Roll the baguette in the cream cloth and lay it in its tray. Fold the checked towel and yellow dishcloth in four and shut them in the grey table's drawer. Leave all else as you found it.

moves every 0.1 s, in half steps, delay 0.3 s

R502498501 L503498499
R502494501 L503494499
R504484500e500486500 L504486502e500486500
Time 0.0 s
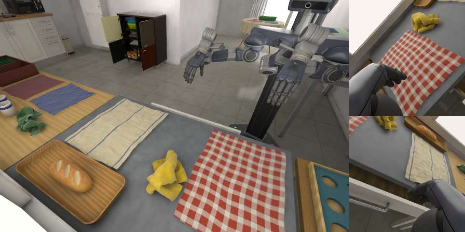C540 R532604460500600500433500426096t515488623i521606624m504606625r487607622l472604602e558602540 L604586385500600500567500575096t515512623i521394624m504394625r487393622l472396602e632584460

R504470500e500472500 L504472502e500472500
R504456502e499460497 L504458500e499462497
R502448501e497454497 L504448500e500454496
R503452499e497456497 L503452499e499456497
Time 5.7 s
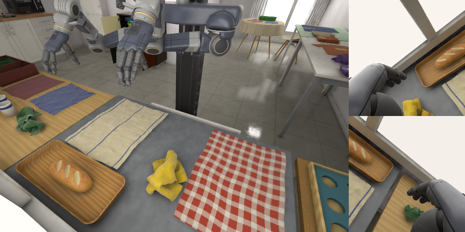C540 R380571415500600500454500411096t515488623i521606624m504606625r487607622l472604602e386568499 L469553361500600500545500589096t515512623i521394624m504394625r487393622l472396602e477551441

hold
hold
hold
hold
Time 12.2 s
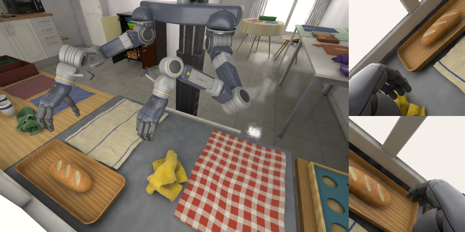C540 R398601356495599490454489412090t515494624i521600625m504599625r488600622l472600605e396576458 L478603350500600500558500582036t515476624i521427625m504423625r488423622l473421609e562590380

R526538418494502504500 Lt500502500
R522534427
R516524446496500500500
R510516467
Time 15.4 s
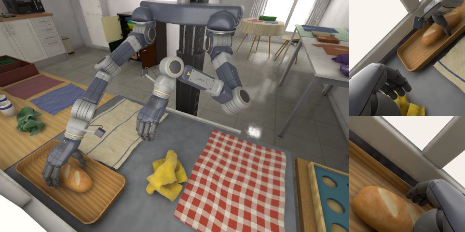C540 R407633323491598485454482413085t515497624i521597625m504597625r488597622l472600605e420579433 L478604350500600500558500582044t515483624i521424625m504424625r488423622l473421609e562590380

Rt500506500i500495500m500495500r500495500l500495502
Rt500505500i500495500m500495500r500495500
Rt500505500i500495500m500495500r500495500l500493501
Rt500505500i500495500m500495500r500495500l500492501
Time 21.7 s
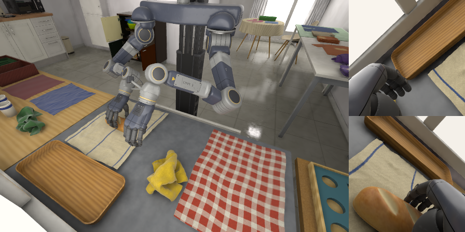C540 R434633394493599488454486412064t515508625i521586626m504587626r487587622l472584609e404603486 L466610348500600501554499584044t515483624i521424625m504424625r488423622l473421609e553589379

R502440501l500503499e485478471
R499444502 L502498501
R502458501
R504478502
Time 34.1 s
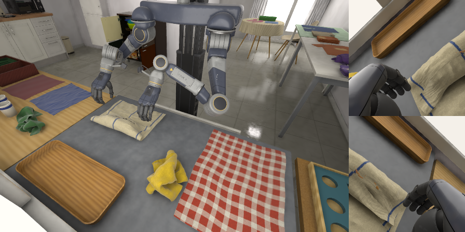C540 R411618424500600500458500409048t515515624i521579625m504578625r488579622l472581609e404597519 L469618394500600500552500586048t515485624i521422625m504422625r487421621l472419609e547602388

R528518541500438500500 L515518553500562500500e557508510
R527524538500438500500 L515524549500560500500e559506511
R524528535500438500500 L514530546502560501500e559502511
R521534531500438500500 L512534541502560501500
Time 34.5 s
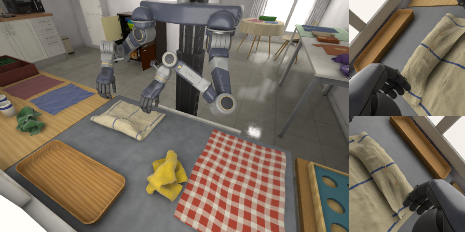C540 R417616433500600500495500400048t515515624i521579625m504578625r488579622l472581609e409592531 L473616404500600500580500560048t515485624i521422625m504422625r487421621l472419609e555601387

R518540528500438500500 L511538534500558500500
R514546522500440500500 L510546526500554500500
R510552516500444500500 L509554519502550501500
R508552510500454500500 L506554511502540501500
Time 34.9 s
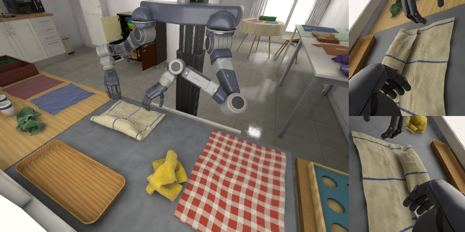C540 R422622440500600500541500409048t515515624i521579625m504578625r488579622l472581609e412590537 L475622414500600500598500518048t515485624i521422625m504422625r487421621l472419609e567602390

R506548507500468500500 L504548506500526500500
R503536503500484500500 L502534505500514500500
R502520501499494502500 L503520503
R502510501 L504510502
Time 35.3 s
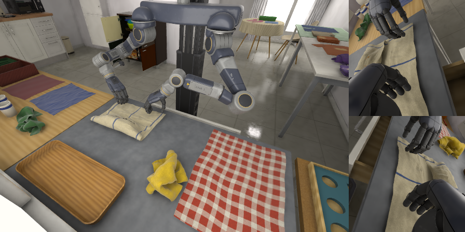C540 R424633444500600500574500432048t515515624i521579625m504578625r488579622l472581609e411591534 L477634419500600500598500482048t515485624i521422625m504422625r487421621l472419609e575600390

R499510502500500500500
Rt501501500
Ri501500501 Li501499500
Rm500500501r500499500l500499500 Lt502499500i501500500r500501500
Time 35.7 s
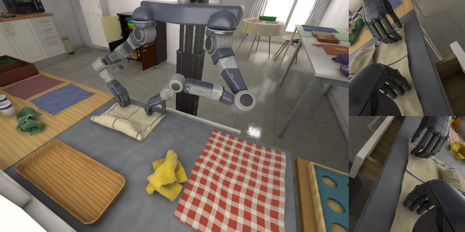C540 R425638444499600500579500438049t514514624i520578625m504578625r488579622l472581609e410592533 L477638419499600500597501475048t514485624i521422625m504422625r487421621l472419609e576600391

Rt501505500i501495500m500496500r500495500l500494500 Lt501495500i500505500m500505500r500505500l500504500
R500510500 L500510500
Ri500495500m500495500r500495500l500495500 Lr500505500l500504500
Ri500495500m500495500r500495500l500495500 Li500505500m500505500r500505500l500504500
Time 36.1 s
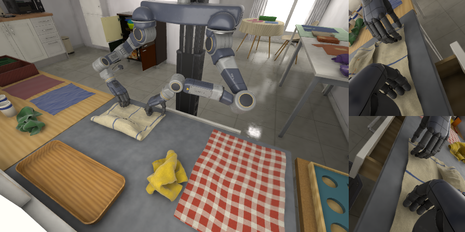C540 R425638444500600499579500439049t515514624i521578625m504578625r488578622l472580609e410592533 L477638419500600500597501475048t514485624i521422625m504422625r487421621l472419609e575600391

Rr500495500l500495500 Lt501496500m500505500r500505500l500504500
Rt500505500i500495500m500495500r500495500l500495500 Lm500505500r500505500l500504500
Ri500495500m500495500r500495500l500495500 Lt501495500i500505500m500505500r500505500l500504500
Rt500505500m500495500r500495500l500495500 Li500501500m500505500r500505500l500505500
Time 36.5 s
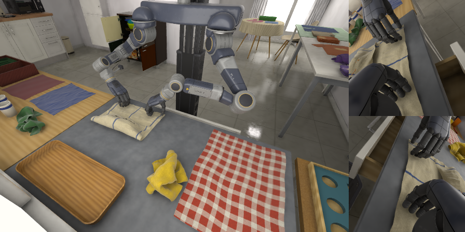C540 R425638444500600499579500439044t515516624i521575625m504573625r488572622l472573609e410593533 L477638419499600501597501475042t514483624i521424625m504427625r487428621l472425609e575600391

Rt501505500i500494500m500495500r500495500l500495500 Lm500505500r500505500l500505500
Rt501505500m500494500r500495500l500495500 Lt500495500m500505500r500505500l500505500
Rt501506500i500494500r500495500l500495500 Li500501500m500505500r500505500l500506500
Ri500493499m500494499r500495500l500495500 Lt501495500m500505500r500505500l500506500
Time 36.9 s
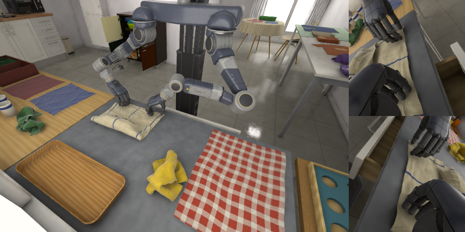C540 R425638444500600499579499439039t514518624i521574626m504570626r488566622l472567609e410593533 L477637419499600501597501475037t515481624i521424626m504433625r487434621l472430609e575600391

Rt500505500i500493499m500499499r500495500l500495500 Lt501495500i500501500m500505500r500505500l500506500
Rt500505500i500498499r500495500l500495500 Lt501495500m500506500r500505500l500506500
Rt500505500r500495500l501495500 Lt501495500m500501500r500505500l500506500
Rt500505500m500499500r500495500l501495500 Lt500495500r500505500l500506500
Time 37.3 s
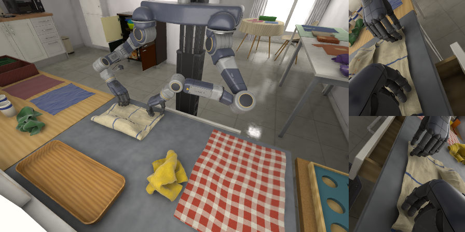C540 R425638444501600499579499439032t515522624i521570626m504567626r488559622l472561609e410593533 L477637419499600501597501475032t514478624i521423626m504437626r487440621l472437609e575600391

Rt501506500m500499500r500495500l500495500 Lt500495500r500505500l501506500
R497510501i500501500r500495500l500495500 Lt500495500r500505500l501506500
Rt501506500r500495500l500495500 Lt500494500r500505500l501506500
Rt501506500m500499500r500496500 Lt500494500r500504500
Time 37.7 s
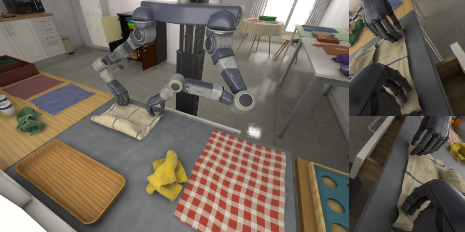C540 R425638444500600500579500439030t514525624i521570625m504570626r488553622l473555609e410593533 L476637420499600500597501475028t515474624i521423626m504438626r487446622l472444610e575600391

Rt500506500 Lt501494500
Rt500506500i500501500 Lt501494500
Rt501505499i500498500m500498499r499514500l499509501 Lt501495500
Rt502512497i500494499m500495499r500517500l500517500 Lt500495500
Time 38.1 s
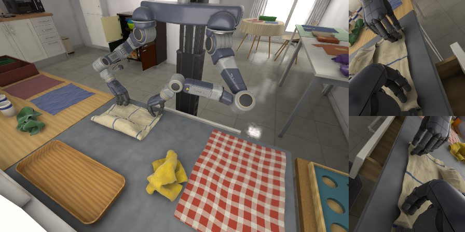C540 R425638444500600500579500439026t515530625i521570625m504570626r488548622l472549609e410592533 L477637420499600500597501475023t514468624i521423626m504437626r487452622l473451610e575600391

Rt503518493i500490498m500493498 Lt500495500
Rt502517494i500490498r500506500 Lt500495500
Ri500491498m500494499 Lt501494500
Rt500504499 L503512499t501494500
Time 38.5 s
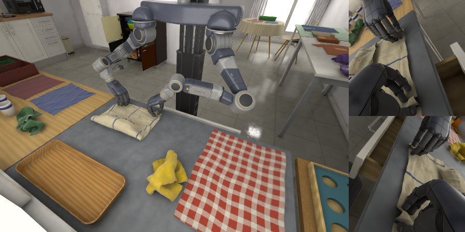C540 R425638444500600499579499439016t515538623i521569625m504569625r487560622l472560610e410593533 L477637420499600501597501475018t515463625i521423626m504437626r487453622l473451610e575600391

Rr500499500l500499500 Lt501494500
Rm500495499 Lt501494500
Rt501503499i500493499 Lt501495498i500504500m500503499r500484500l499489500
Rr500499500l500499500 Lt502486495i500510499m500507498r500487500l500486500
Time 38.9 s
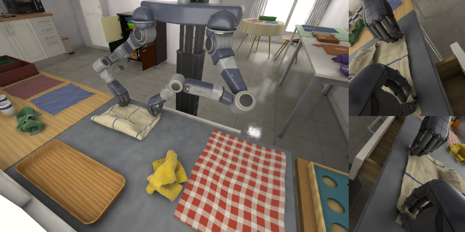C540 R426638444501600499579499439001t516549619i521565624m504566624r487564622l472566609e411593533 L477637419499600501597501475013t514458625i521423626m504437626r487453622l473451610e575600391

Rm500495499 Lt502481492i500513498m500509498
Rt501505498m500496499r500498500l500499500 Lt502483493i500513498m500508498
Ri499492498l500499500 Lt501487494
R497508503l500499500 L503510499
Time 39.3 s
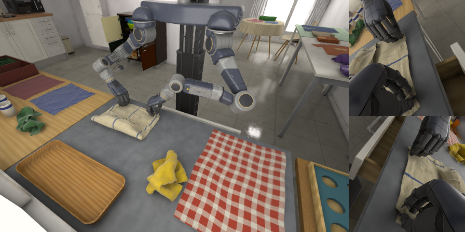C540 R425638444501600499579498439000t516549619i521565625m504564624r487562622l472564609e411593533 L476638420498600501597502475002t516449623i521426626m504439625r487441622l472441610e575600391

R499508502i499491498m500497499l500499500 Lt500490495
R500508500 L500510500
R500508500
R500508500 L499510502
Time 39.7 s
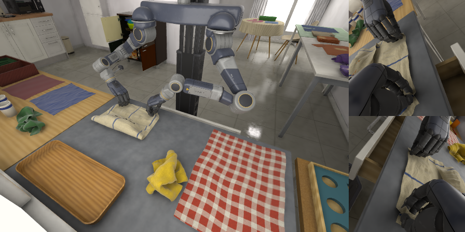C540 R425638444501600499579498439000t516549620i521565625m504563624r487561622l472563609e411593533 L476638420498600501597502475000t517445622i521430625m504440625r487440622l473437610e575600391

R500508500t501506498m500496499 L499510502
R502508501 L499510502
R503508499r500499500l500499500 L497510501
R503508499t502508497i500494498 L497510501
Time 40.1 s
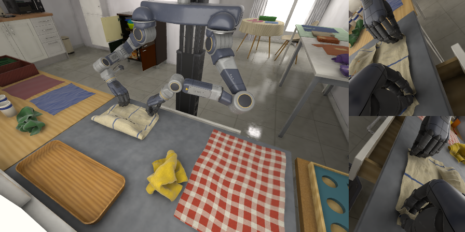C540 R426638443501600499579499439000t516548620i521562624m504563624r487561622l472563609e410593533 L475638420499600501597502475000t517446622i521431625m504440625r487440622l473437610e574600391

R504508500m500497499 L497510501
R504506500 L497510501
R504506500 L497510503
R505506498
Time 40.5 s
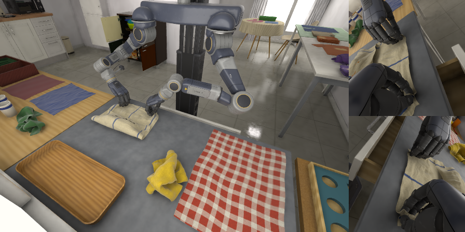C540 R427638443501600499579499439000t515547621i521561624m504562624r487560622l472562609e410593532 L475638420499600501597501475000t517446622i521432625m504441625r487440622l473437610e573601391

R505506498 L498510504
R505506498 L497510503
L497510503
R504506500 L497510501
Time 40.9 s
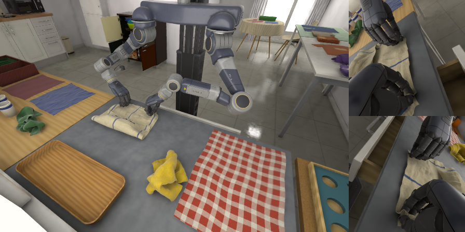C540 R428638443500600499579499439000t515547621i521561624m504561624r487560622l472562609e410593532 L474638421499600501597501475000t517446622i521432625m504441625r487440622l473437610e572601390

R505506498 L497510501
R505506498 L497508503
R504500495 L496502500
R503490493 L494492495e488490488
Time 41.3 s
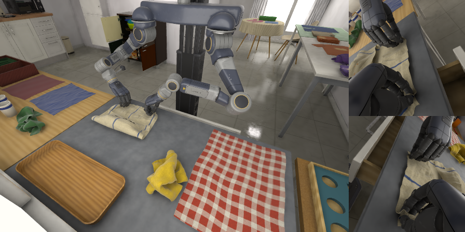C540 R428638442500600499579499438000t515547621i521561624m504561624r487560622l472562609e410594532 L473638421499600501597501475000t517446622i521432625m504441625r487440622l473437610e571601390

R499474488r500499500l500499500 L491476487
R497456483t502509496i500494498m500497499e471482481 L490460484
R495446478e465476471 L488448477m501506498
R489440471e460476462 L485440471
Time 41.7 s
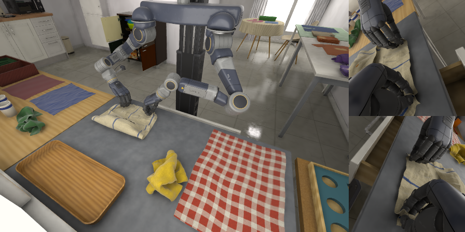C540 R429637441500600500579500439000t515547621i521561624m504561624r487560622l472562609e409594530 L471636420500600501597500475000t517446622i521432625m504441625r487440622l473437610e569601389

R483438459e456472452 L479436460
R478436451e452468441 L477436450t500488494
R474440442e454464433 L472440441
R470450431e459466426 L469450433
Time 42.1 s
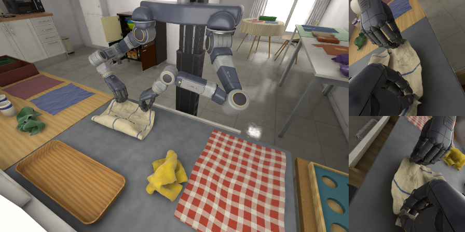C540 R426625435500600500579500438000t515547621i521561624m504561624r487559622l472561609e402589525 L468625415500600500597500475000t517446622i521432625m504441625r487440622l473437610e565595384

R466466425e467470423 L466466425
R465484423e476476423 L465484423
R465502423e485486425 L465502423
R464520424e493494429 L465520423
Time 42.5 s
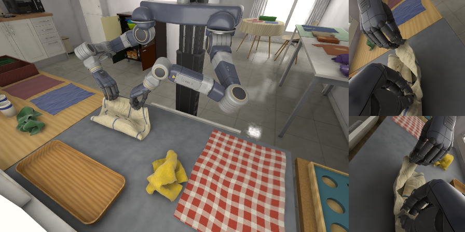C540 R419613421500600500579500438000t515547621i521561624m504561624r487559622l472561609e392582510 L461613401500600501597500475000t517446622i521432625m504441626r487440622l473437610e558586377

R469540433e499504438 L470540431
R474552442 L474552442
R481556459 L481556459
R489554475 L489554475
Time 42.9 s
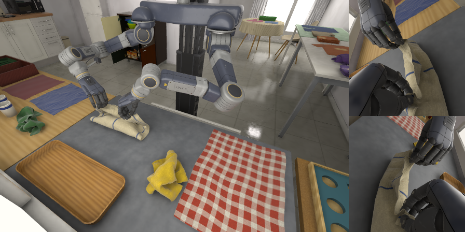C540 R411615404501600500579500438000t515547621i521561624m504561624r487559622l472561609e388578494 L453615384500600501597500475000t517446622i521432625m504441626r487440622l473437610e553583375

R495542487 L495542487
R500526496 L500526496
R500512500 L503514499
hold
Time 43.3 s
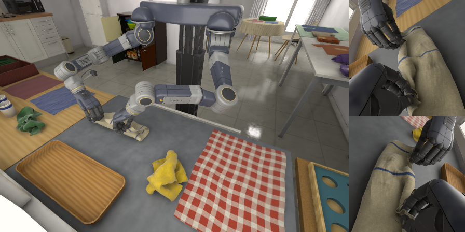C540 R407627395501600500579500438000t515547621i521561624m504561624r487559622l472561609e390582485 L448627375501600501597500475000t517446622i521432625m504441626r487440622l473437610e549586377

L502500501i499507498
hold
hold
Rt502507497i499495499m501498499r500502500l500501500 L504498502t500490495i500506498m500505497
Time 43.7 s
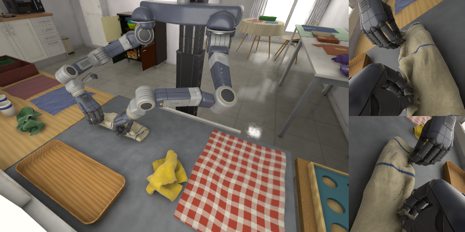C540 R407629395500600500579500438000t515547621i521561624m504561624r487559622l472561609e391584485 L448629375500600501597500475000t517446622i521432625m504441626r487440622l473437610e548588378

R499498502t500489504i500508503m500511502r500513502l499513502 L504498500t499503500i500502499m500499499r500495500l499495500
R497498503t500462507i500530504m500525504r500533502l498529500 L507498499t498524503i500497500m500489500r500491500l499489500
R496498505t500449504i500539501m500539501r500538500l500536495 L510500498t498535503i500493501m500485500r500486500l500487500
R495498506t500454499i500529498r501527499l499526493 L510500498t498532502m500486500r500490500l501490500
R493498506i500515497m500519498r500515498l502514494 L510498498r500493500
R494498504i500506498r500507498l501506497 L510498498t500507500
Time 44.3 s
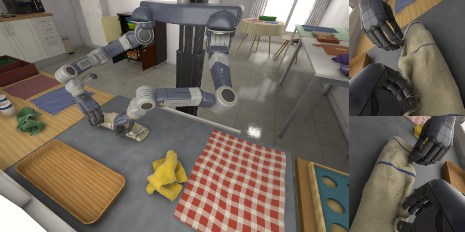C540 R406629395500600500579500438037t515527627i521580629m504578628r487580625l470581611e391584485 L449629374500600500597500476009t516457624i521431625m504435625r487433622l472430610e549588378

R494498504 L509496495
R491492500m500501499e495488496 L509490491e504490495
R488482497 L508482486e501484492
R488470492 L506464483e499478488
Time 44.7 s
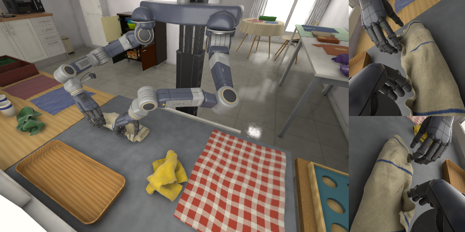C540 R404629396500600500579500438096t515491624i521602625m504603626r487602622l472601604e391584486 L451629374500600500597500475042t515482625i521425626m504424625r487424622l473423610e550589378

R491458491 L505448480500494500500
R497452492500504500500 L512442479500484500500
R503452493500510500500 L523444478500472500500
R515468496498520499500 L538460473500456500500
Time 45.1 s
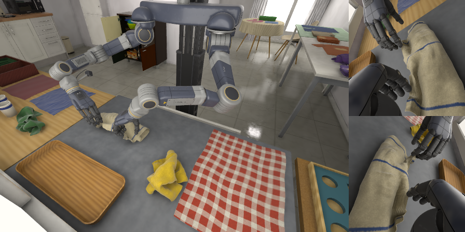C540 R401624395500600500579500438096t515491624i521603625m504604625r487603621l472602604e389580484 L452624370500600500597500476043t515482625i521425626m504424625r487424622l473423610e551586377

R524484500497530501500e497500525 L546472470500444500500
R530494501496536500500e500506533 L550480472500440500500
R532500501496538500500e503510532 L552482473498440499500
R532504501496540498500e504512530 L553484471500440500500
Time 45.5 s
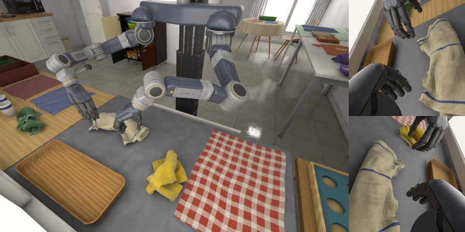C540 R403617393500600499571499430096t515491624i521603625m504604625r487604621l472602603e388577485 L457614364500600501600500502043t515482625i521425626m504424625r487424622l473423610e556582375

R531504503496540498500e504510526 L551482470500440500500
R531504503496540498500e504508521 L551482470500440500500
R534504502496540498500 L548484471500442500500
R534502502496540498500 L541486477500450500500
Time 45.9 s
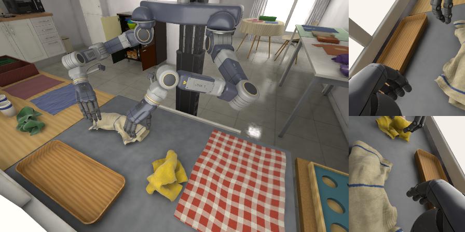C540 R409617393500600496548497412096t515491624i521603625m504604625r487604621l472602603e388579492 L469610357500600500589500546043t515482625i521425626m504424625r487424622l473423610e566581376

R534502502496540498500 L532488484500462500500
R532504501496540500500 L518492490501478498500e500490496
R532504501496540500500 L508496497501492498500
R532502501496540498500
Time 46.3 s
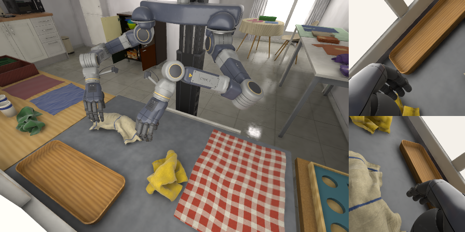C540 R416618393499600494520494402096t515491624i521603625m504604625r487604621l472602603e389581496 L478606351499600500563500577043t515482625i521425626m504424625r487424622l473423610e570581377

R534504502496540498500 L501500503500500500500
R532502501496540500500
R532502501496540500500e515526456
R532504501498536499500
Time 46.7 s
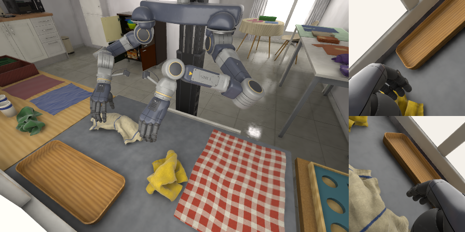C540 R423619393498600491489491401096t515491624i521603625m504604625r487604621l472602603e392586494 L480606350500600500558500582043t515482625i521425626m504424625r487424622l473423610e570579376

R532504501498530499500
R528502502498522499500
R521502503498512499500 L502498501
R512500503
